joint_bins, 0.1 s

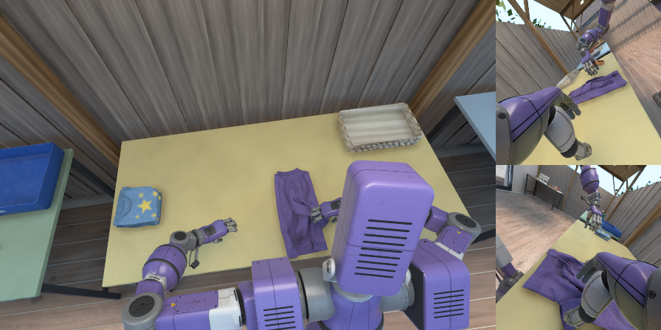R joints 65 57 -62 123 86 -54 -32, 340 -77 853, -9 11 -99, 9 99 11, 63, tips 15 8 124, 21 86 125, 4 86 125, -13 86 121. L joints 58 102 -72 112 165 -40 -113, 326 329 884, 12 -28 -95, -41 86 -31, 57, tips 15 -11 124, 21 -83 125, 4 -83 125, -12 -83 121. Torso joints 428. Base. Camera 37 216 1943, 49 0 -87, -11 -99 -6

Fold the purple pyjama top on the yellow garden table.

122 130 136 127 135 129 114 169 128 128 128 128 128 128 128 128 128 128 128 128 128 128 128 128 128 128 128 151 128 128 128 128 128 128 128 128 128 128 128 128 128 128 128 128
